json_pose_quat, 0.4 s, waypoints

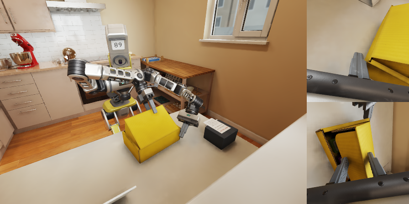R 466 -23 921, 66 2 -75, 75 2 66, 46. L 616 50 830, 27 -77 -57, -94 -33 0, 0. Base. Camera 999 -370 1309, -74 49 -45, 57 82 -3
{"right": {"position": [0.466, -0.023, 0.921], "rotation": [0.246, 0.654, 0.669, 0.254], "gripper": 0.046}, "left": {"position": [0.616, 0.050, 0.830], "rotation": [0.266, 0.724, -0.512, 0.378], "gripper": 0.000}, "base": [0.000, 0.000, 0.000]}

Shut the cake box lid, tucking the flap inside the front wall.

{"right": {"position": [0.458, -0.024, 0.901], "rotation": [0.269, 0.646, 0.660, 0.275], "gripper": 0.050}, "left": {"position": [0.616, 0.049, 0.830], "rotation": [0.268, 0.722, -0.514, 0.378]}}
